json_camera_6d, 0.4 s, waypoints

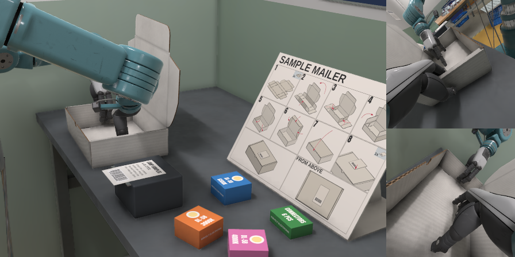R -191 41 1356, 1 93 36, -27 -34 90, 74, tips 15 -13 121, 15 107 123, 6 43 75. L -278 -38 1514, -3 96 29, -53 -26 81, 8, tips 15 -45 122, 21 -67 125, 4 -69 125. Base. Camera 533, 0 -93 -36
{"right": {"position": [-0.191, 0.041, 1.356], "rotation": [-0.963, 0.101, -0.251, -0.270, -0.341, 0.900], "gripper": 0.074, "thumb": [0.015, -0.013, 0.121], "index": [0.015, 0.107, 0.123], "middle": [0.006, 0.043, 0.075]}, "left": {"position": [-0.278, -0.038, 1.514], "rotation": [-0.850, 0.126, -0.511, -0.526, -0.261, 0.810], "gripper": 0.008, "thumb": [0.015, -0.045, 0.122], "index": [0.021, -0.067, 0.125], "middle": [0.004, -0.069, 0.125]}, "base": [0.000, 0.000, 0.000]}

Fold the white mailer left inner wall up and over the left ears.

{"right": {"position": [-0.190, 0.052, 1.359], "rotation": [-0.963, 0.101, -0.252, -0.271, -0.359, 0.893], "gripper": 0.059, "thumb": [0.013, -0.007, 0.123], "index": [0.015, 0.112, 0.120], "middle": [0.006, 0.043, 0.075]}, "left": {"position": [-0.278, -0.095, 1.494], "rotation": [-0.849, 0.126, -0.513, -0.526, -0.305, 0.794], "gripper": 0.025, "thumb": [0.015, -0.032, 0.123], "index": [0.021, -0.074, 0.125], "middle": [0.004, -0.076, 0.125]}, "base": [0.000, 0.000, 0.000]}
